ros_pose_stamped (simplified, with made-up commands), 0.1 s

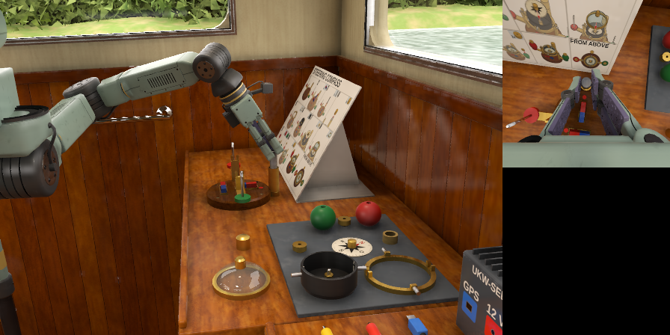R 748 136 940, 52 -1 -85, 0 -100 0, 17. Base. Camera 437 -937 1266, 22 92 -32, 97 -25 -4
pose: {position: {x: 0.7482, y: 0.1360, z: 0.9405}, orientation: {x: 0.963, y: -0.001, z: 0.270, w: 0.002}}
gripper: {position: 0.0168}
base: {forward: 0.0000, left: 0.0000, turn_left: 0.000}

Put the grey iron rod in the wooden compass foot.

pose: {position: {x: 0.7482, y: 0.1360, z: 0.9344}, orientation: {x: 0.963, y: -0.001, z: 0.270, w: 0.002}}
gripper: {position: 0.0085}
